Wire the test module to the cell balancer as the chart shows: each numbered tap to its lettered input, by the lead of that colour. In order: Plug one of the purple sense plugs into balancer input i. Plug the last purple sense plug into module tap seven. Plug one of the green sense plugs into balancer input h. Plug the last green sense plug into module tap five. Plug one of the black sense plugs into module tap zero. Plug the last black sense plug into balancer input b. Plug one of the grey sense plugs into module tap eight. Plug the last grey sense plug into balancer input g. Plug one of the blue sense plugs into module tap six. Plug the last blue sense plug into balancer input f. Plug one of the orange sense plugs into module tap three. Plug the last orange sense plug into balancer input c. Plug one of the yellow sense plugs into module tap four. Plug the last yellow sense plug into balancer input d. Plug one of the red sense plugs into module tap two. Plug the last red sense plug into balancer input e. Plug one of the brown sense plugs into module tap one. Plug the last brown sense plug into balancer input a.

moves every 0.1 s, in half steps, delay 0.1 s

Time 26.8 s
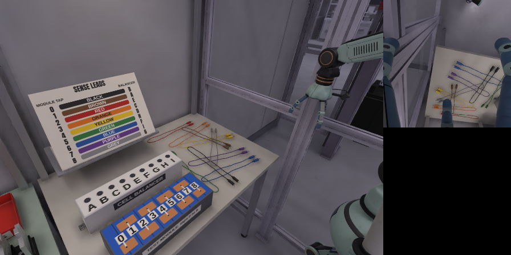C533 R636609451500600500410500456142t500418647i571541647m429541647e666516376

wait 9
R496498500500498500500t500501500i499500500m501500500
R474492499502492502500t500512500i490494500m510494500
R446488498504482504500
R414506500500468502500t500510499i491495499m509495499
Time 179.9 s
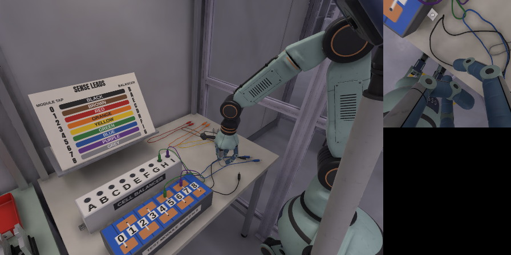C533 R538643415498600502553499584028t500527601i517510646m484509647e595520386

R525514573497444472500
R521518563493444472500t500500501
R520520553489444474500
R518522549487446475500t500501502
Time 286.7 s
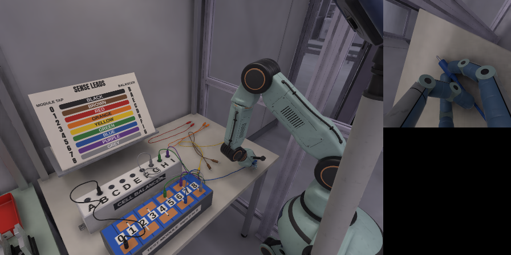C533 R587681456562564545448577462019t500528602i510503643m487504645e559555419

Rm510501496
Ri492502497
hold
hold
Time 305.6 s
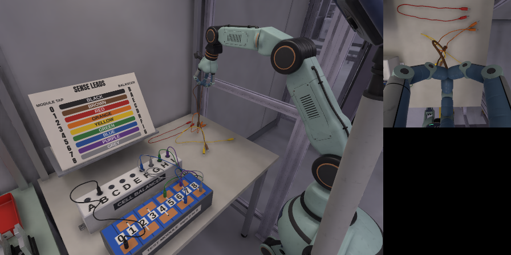C533 R520592501482596523596511526000t500494634i507504633m492505633e581538418

R531370483519504511500
R529370485519502513500
R525368485521502515500
R521370487523502515500
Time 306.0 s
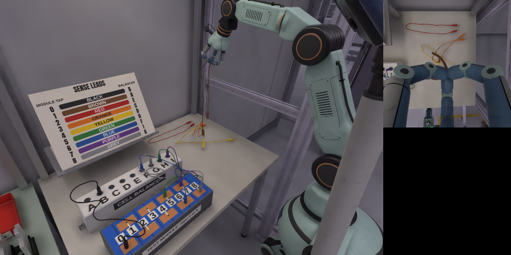C533 R526563497474589537595517526000t500494634i507504633m492505633e590528406

R516370489523502515500
R510392494519502513500
R506420498514500509500
R502458500508500506500
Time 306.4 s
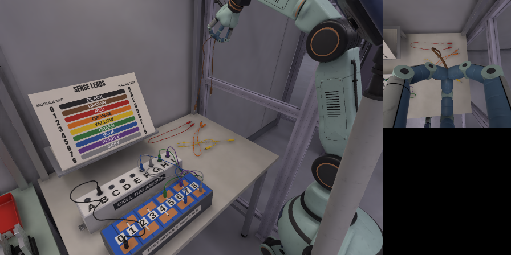C533 R529537496466579551593523528000t500494634i507504633m492505633e596523399

hold
hold
hold
hold
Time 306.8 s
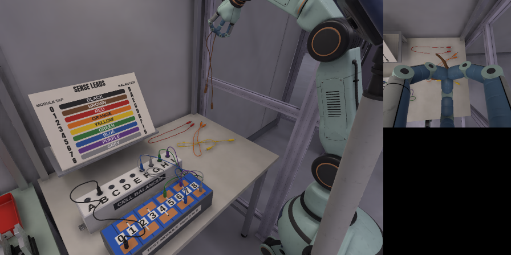C533 R529534496464577552593524528000t500494634i507504633m492505633e596523399

hold
hold
hold
hold
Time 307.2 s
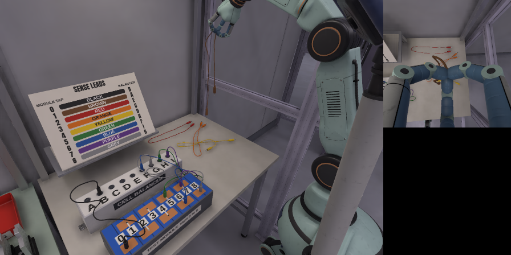C533 R529534496464577552593524528000t500494634i507504633m492505633e596523399

hold
hold
hold
hold
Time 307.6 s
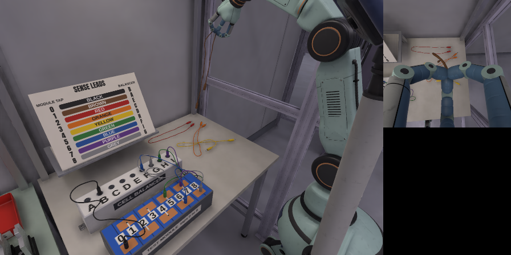C533 R529534496464577552593524528000t500494634i507504633m492505633e596523399

hold
hold
hold
hold
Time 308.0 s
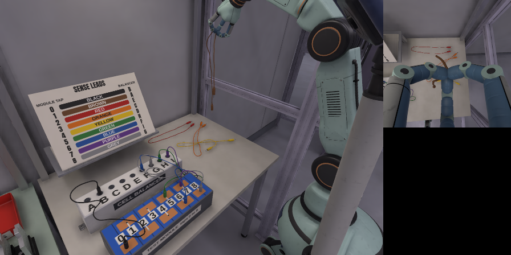C533 R529534496464577552593524528000t500494634i507504633m492505633e596523399

hold
hold
hold
hold
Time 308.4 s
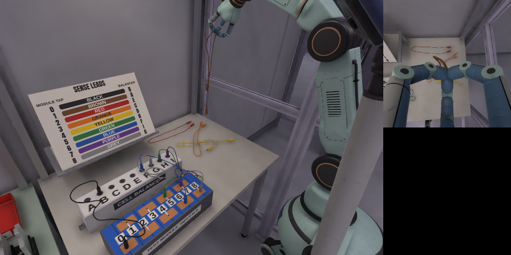C533 R529534496464577552593524528000t500494634i507504633m492505633e596523399

hold
hold
hold
hold
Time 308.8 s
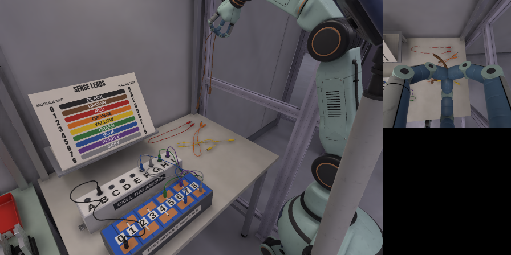C533 R529534496464577552593524528000t500494634i507504633m492505633e596523399

hold
hold
hold
hold
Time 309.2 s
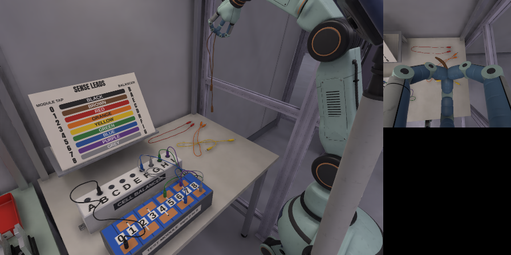C533 R529534496464577552593524528000t500494634i507504633m492505633e596523399

hold
hold
hold
hold
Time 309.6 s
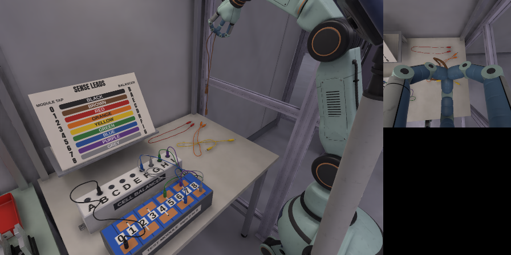C533 R529534496464577552593524528000t500494634i507504633m492505633e596523399

hold
hold
hold
hold
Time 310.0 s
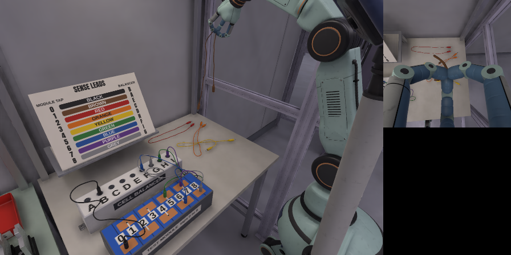C533 R529534496464577552593524528000t500494634i507504633m492505633e596523399

hold
hold
hold
hold
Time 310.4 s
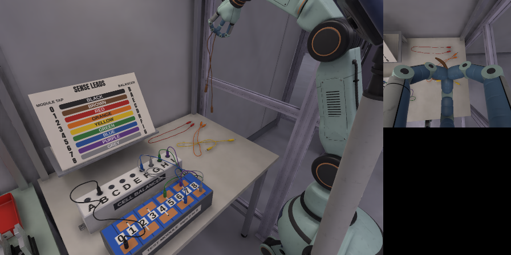C533 R529534496464577552593524528000t500494634i507504633m492505633e596523399

hold
hold
hold
hold
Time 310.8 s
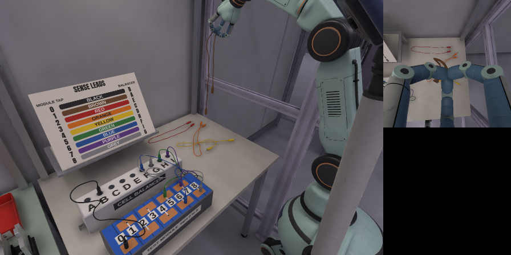C533 R529534496464577552593524528000t500494634i507504633m492505633e596523399

hold
hold
hold
hold
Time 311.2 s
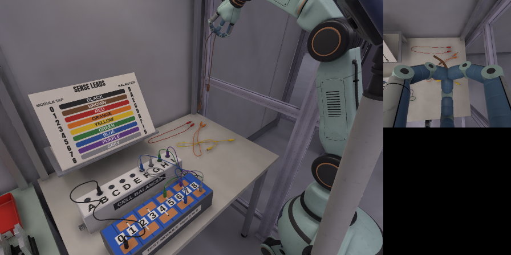C533 R529534496464577552593524528000t500494634i507504633m492505633e596523399

hold
hold
R518500497502502500500
R538500492502504498500
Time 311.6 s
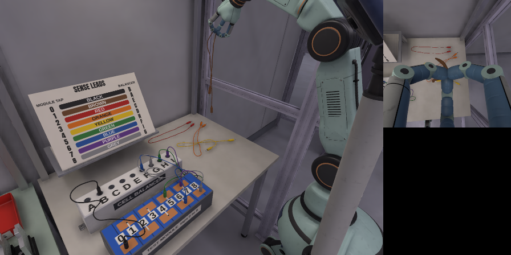C533 R529534496465577553593524528000t500494634i507504633m492505633e596523399

R554500488502506498500
R564504487502508496500
R569510487502510496500
R567512485502510496500
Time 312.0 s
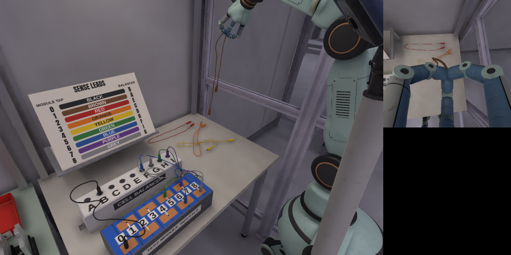C533 R542535493469577556595521524000t500494634i507504633m492505633e602519391

R565516485502508496500
R564522487500508494500
R562528489500510494500
R560532489500510494500
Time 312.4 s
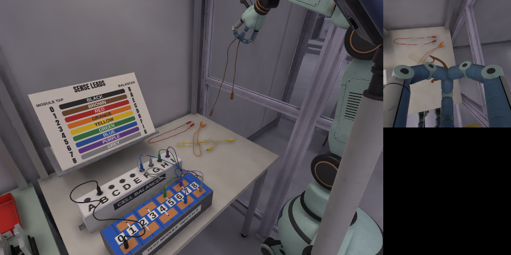C533 R556539490475577558597518518000t500494634i507504633m492505633e609517381

R556540488498510494500
R550546490496508492500
R544554492494506492500
R536558494494506492500
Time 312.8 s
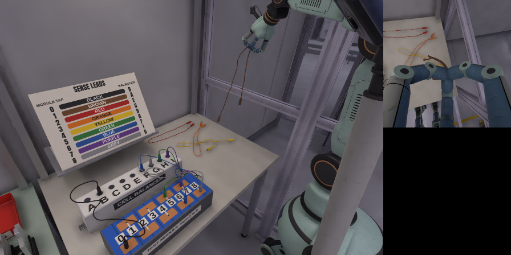C533 R568549488482579558598514511000t500494634i507504633m492505633e612516374

R530564495492504492500
R522568497492502492500
R516570497492500494500
R510572498492498494500
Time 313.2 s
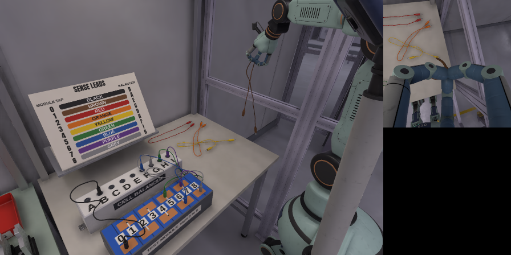C533 R574563487487583554599510509000t500494634i507504633m492505633e612516372

R504572490492496492500
R497572480490494492500
R493572466490492494500
R492566456492490496500
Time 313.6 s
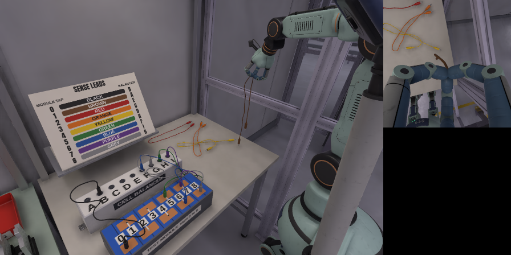C533 R575579483490587548599506512001t500493634i508505634m492504634e612516373

R492562448494490496500
R492560448494488494500
R490562448492486494500
R490564448492488496500
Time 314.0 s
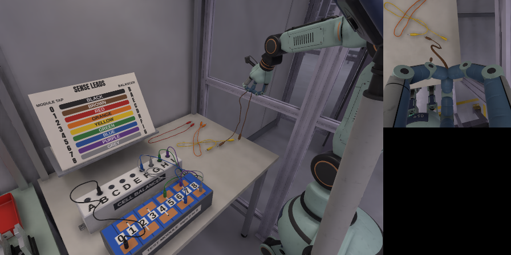C533 R573593472489590542598502520001t500493634i508505634m492504634e614516370

R490564446492488496500
R492566448492486494500
R492572456490486492500
R490576462488486493500
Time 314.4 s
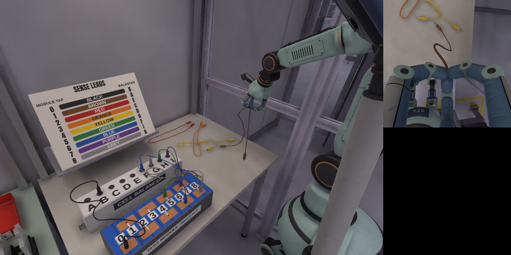C533 R570608461489593536596500529000t500493634i508505634m492504634e616516368

R482576465488486493500
R476574463488484495500
R472574459488482495500
R470574455488480493500
